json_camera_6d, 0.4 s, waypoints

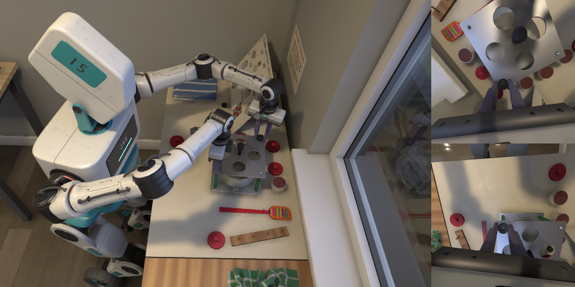R 6 89 1233, -5 62 78, 21 -76 62, 28. L 181 -26 1335, -5 61 79, -90 -36 23, 28. Base. Camera 1172, 5 -62 -78
{"right": {"position": [0.006, 0.089, 1.233], "rotation": [-0.977, -0.192, 0.095, 0.209, -0.758, 0.618], "gripper": 0.028}, "left": {"position": [0.181, -0.026, 1.335], "rotation": [-0.426, 0.702, -0.571, -0.904, -0.361, 0.230], "gripper": 0.028}, "base": [0.000, 0.000, 0.000]}

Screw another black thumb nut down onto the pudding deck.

{"right": {"position": [0.005, 0.090, 1.232], "rotation": [-0.438, -0.717, 0.543, 0.898, -0.315, 0.308], "gripper": 0.000}, "left": {"position": [0.180, -0.023, 1.333], "rotation": [-0.975, 0.141, -0.172, -0.217, -0.771, 0.599], "gripper": 0.000}, "base": [0.000, 0.000, -0.001]}
